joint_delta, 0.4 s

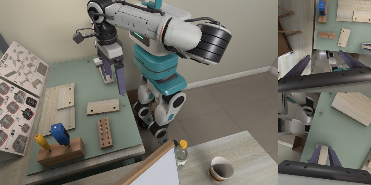R joints 59 57 -82 134 -115 88 -11, 298 -204 837, 0 1 -100, 100 -4 0, 32. L joints 133 49 -106 110 121 -98 58, 382 220 1142, 0 0 -100, 0 -100 0, 128. Torso joints 384. Base. Camera 525 693 1534, -34 -64 -69, -87 50 -4

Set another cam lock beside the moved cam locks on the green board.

R455725557464558397615500 L500500500500500500501500 B500500500
